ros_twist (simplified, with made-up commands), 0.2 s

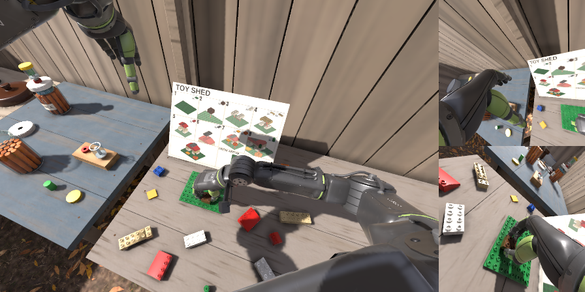R 389 -54 30, -1 1 -100, 54 84 0, 25, tips 14 25 124, 22 65 125, 4 65 125, -10 43 56, -22 42 51. L 528 56 431, 0 0 -100, -100 0 0, 96, tips 15 12 123, 21 -106 124, 4 -106 125, -13 -107 122, -28 -104 102. Base. Camera 97 -21 654, 62 -17 -77, -26 -96 0

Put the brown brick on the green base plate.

right_twist: {linear: {x: 0.009, y: 0.000, z: -0.010}, angular: {x: 0.00, y: 0.00, z: 0.00}}
right_gripper: {position: 0.010}
right_thumb: {thumb_x: 0.000, thumb_y: 0.000, thumb_z: 0.000}
right_index: {index_x: 0.000, index_y: 0.000, index_z: 0.000}
right_middle: {middle_x: 0.000, middle_y: 0.000, middle_z: 0.000}
right_ring: {ring_x: 0.000, ring_y: 0.000, ring_z: 0.000}
right_little: {little_x: 0.000, little_y: 0.000, little_z: 0.000}
left_twist: {linear: {x: 0.000, y: 0.000, z: 0.000}, angular: {x: 0.00, y: 0.00, z: 0.00}}
left_gripper: {position: 0.096}
left_thumb: {thumb_x: 0.000, thumb_y: 0.000, thumb_z: 0.000}
left_index: {index_x: 0.000, index_y: 0.000, index_z: 0.000}
left_middle: {middle_x: 0.000, middle_y: 0.000, middle_z: 0.000}
left_ring: {ring_x: 0.000, ring_y: 0.000, ring_z: 0.000}
left_little: {little_x: 0.000, little_y: 0.000, little_z: 0.000}
cmd_vel: {linear: {x: 0.000, y: 0.000}, angular: {z: 0.00}}
